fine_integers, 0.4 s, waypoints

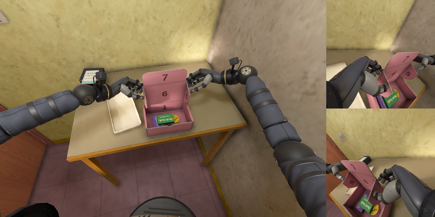R 612 -86 980, -35 76 -54, 90 43 1, 33, tips 15 22 124, 21 70 125, 4 70 125, -13 70 122, -28 73 109. L 561 123 981, 3 -84 -54, -100 -3 -1, 36, tips 16 -20 124, 21 -71 126, 4 -70 125, -12 -70 121, -27 -72 109. Base. Head 3 52. Camera 125 5 1442, 61 4 -79, 6 -100 0
61180,-8636,97965,-11772,-18789,-6606,3342,1540,2164,12404,2114,7041,12497,417,6973,12500,-1266,7001,12171,-2782,7268,10949,56057,12277,98118,16359,-16060,9103,3567,1551,-1988,12367,2054,-7090,12574,417,-7019,12503,-1225,-6976,12112,-2719,-7216,10887,0,0,0,609,9157

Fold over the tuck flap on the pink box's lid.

62033,-12120,99811,-12207,-19349,-6103,3133,1532,2320,12378,2115,7041,12498,419,6964,12503,-1264,7021,12175,-2790,7285,10950,54944,16696,101456,16351,-16059,9097,1230,1566,-3297,12174,2052,-6454,12407,419,-6744,12442,-1225,-7077,12112,-2724,-7222,10885,-4,0,4,606,9156
